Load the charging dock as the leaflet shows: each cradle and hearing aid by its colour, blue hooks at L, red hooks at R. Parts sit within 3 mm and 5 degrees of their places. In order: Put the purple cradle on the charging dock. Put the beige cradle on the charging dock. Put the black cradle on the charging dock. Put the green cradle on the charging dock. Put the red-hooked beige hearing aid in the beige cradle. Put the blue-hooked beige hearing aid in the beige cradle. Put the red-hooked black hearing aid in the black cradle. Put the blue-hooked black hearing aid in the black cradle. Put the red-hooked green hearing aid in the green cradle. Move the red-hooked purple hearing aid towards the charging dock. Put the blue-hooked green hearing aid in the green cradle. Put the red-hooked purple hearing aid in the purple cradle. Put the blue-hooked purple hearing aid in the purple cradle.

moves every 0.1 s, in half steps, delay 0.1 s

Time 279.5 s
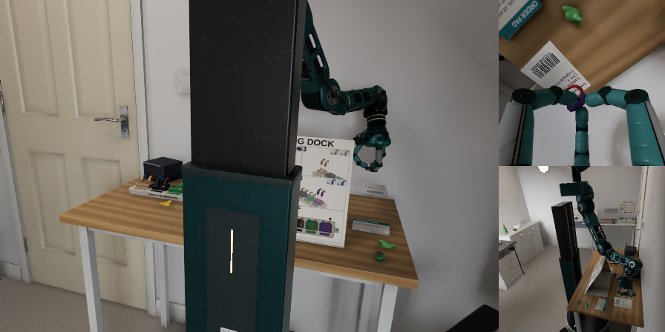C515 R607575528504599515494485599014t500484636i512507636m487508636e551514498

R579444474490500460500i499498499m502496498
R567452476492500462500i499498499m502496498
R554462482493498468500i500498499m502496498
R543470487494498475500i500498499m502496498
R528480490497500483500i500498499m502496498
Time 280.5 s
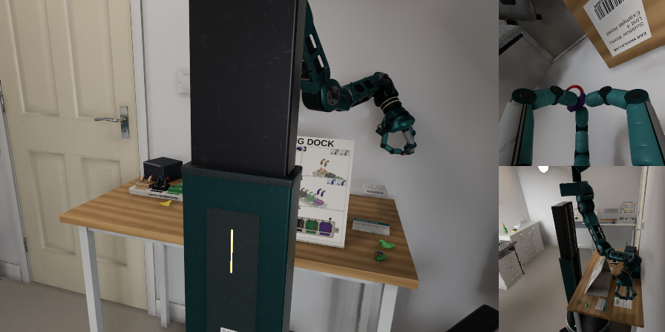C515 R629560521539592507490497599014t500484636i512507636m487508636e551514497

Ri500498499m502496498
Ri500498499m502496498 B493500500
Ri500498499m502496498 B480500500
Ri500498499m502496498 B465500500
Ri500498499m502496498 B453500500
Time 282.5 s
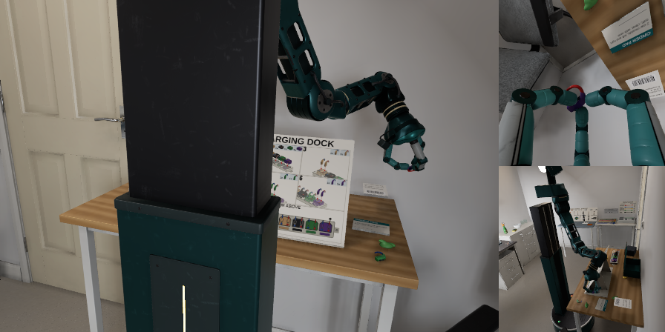C515 R613560473540592506490497599014t500484636i512507636m487508636e535514449

Ri500498499m502496498
Ri500498499m502496498
Ri501498500m502496498
R491500494i501498500m502496498
R474506488498498502500i501498499m502496498
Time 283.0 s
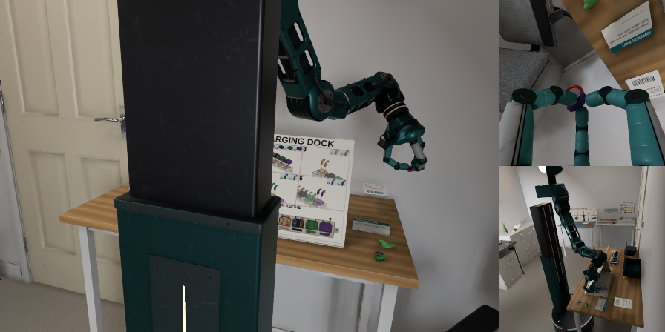C515 R613560473540592506490497599014t500484636i512507636m487508636e535514449

R452514482493496503500i500498499m502496498
R433518477491494503500i500498499m502496498
R417522472491492503500i500498500m502496498
R400526467489490504500i500498500m502496498
R389528461489488506500i500498500m502496498
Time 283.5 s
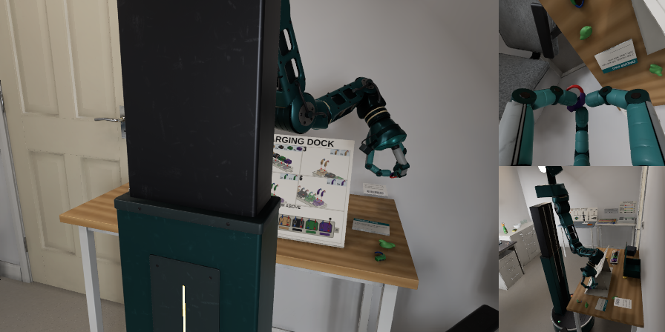C515 R596565468537593503485503599014t500484636i512507636m487508636e524521443

R385532463491488507500i500498500m502496498
R382534466489484506500i500498499m502496498
R381536472487478508500i501498499m502496498
R382538477484472510500i501498499m502496498
R382540480482464513500i501498500m502496498
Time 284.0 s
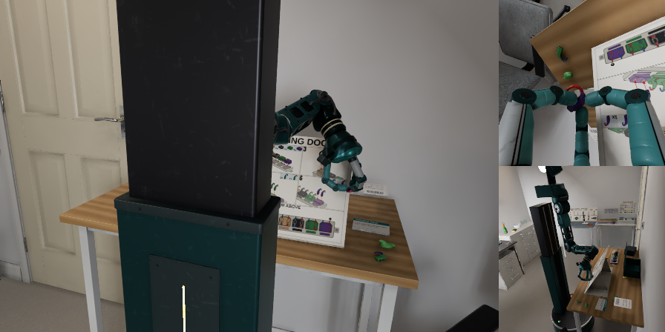C515 R565573459532595498469513594014t500484636i512507636m487508636e502528428

R383544485479454515500i500498500m502496498
R384546489477446518500i500497500m502496498
R388546494477440518500i497498498m502497498
R393546497476438520500i498499499m502496498
R397546497477436518500m502496498
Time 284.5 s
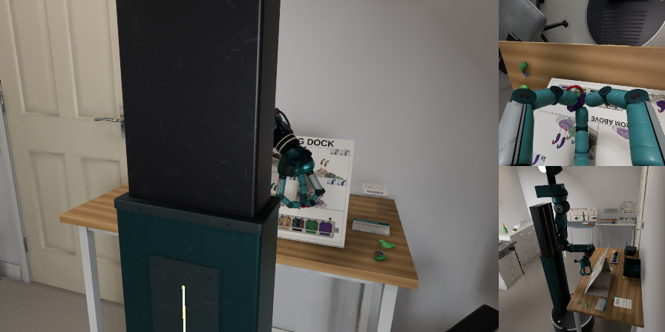C515 R534585456522597490428523566014t500484636i512507636m487508636e493527411

R403544498479436517500m502496499
R405544497483434517500m502496499
R405544497489432518500m502496498
R408542495497434520500m502496498
R414538494505440521500m502496498
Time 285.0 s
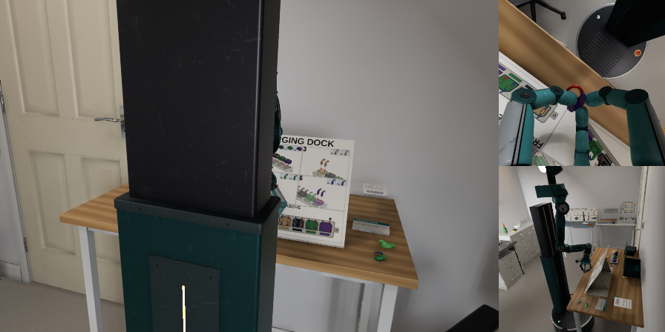C515 R508596455516598486402517510014t500484636i512507636m487508636e501526405

R420534493509448522500m502496498
R430530495511454520500m502496498
R440524494509462518500m502497498
R450518494507472517500i499498498m502497498
R464514494506482513500i499498498m502497498
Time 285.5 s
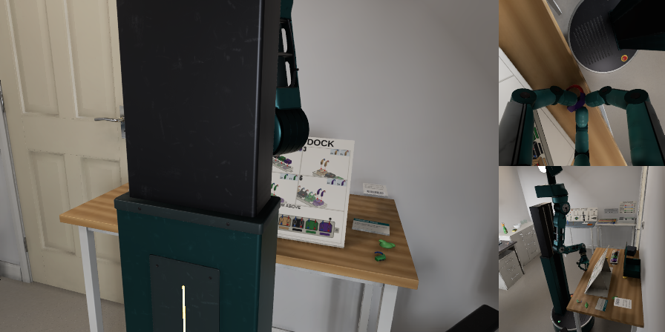C515 R490604454505600498405504468014t500484636i512507636m487508636e512525404

R482506497503490507500i499498499m502497499
Ri499498499m502497499
R500500502500500502500i499498499m501497499
Ri499498499m502497499
R500500500i499498499m502497499
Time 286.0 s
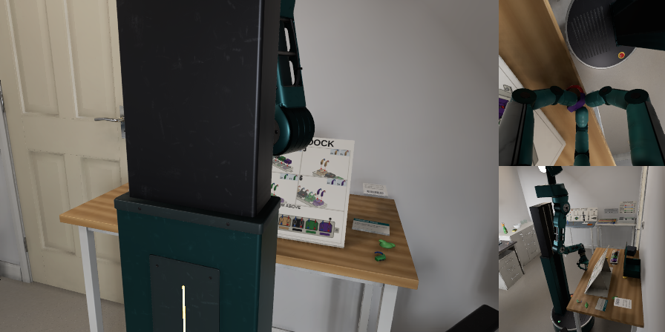C515 R487605453500600500407500462014t500484636i512507635m487508636e515524404

R500502500500504500500i499498499m502497499
R498506500500512500500i499498499m501497499
R498508500500520500500i499498499m501497499
R498510500500528500500i499498499m501497499
R498512498500530500500i499498499m501497499
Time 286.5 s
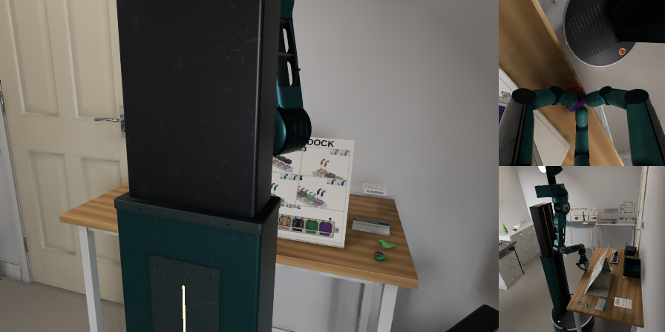C515 R486606453500600500404500472014t500484636i512507636m487508636e514525405

R498514498500528500500i499498499m501497499
R500514500500520500500i499498499m501497499
R500518500500510500500i499497499m501497499
R500516500i499497499m501497499
Ri499497498m501497499
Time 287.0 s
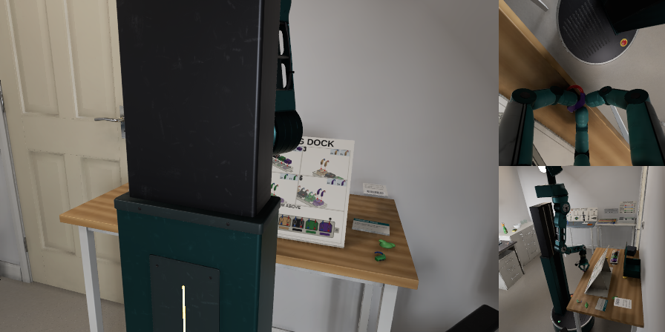C515 R486610453500600500400500490014t500484636i512507636m487508636e510526407

R500502500i499497498m501497499
Ri499497498m501497499
Ri499497498m501497499
Rt500502498i499498499m501498499
Rt500501500i500499500m500499500
Rt500499500i501500500m499500500
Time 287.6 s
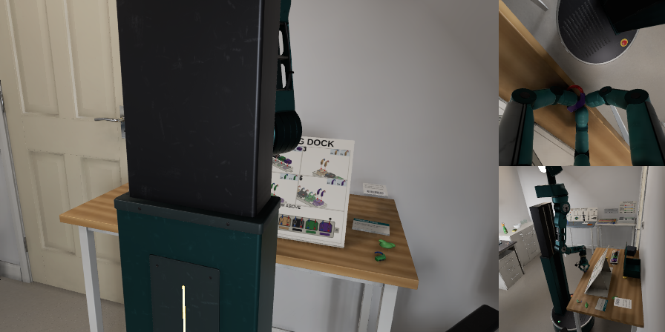C515 R486611453500600500400500490014t500484636i512507635m487508636e510526408

Rt500498500i502501500m498501500
Rt500497500i503502500m498501500
Rt500497500i503502500m497502500
Rt500495500i506503500m495503500
Ri505503501
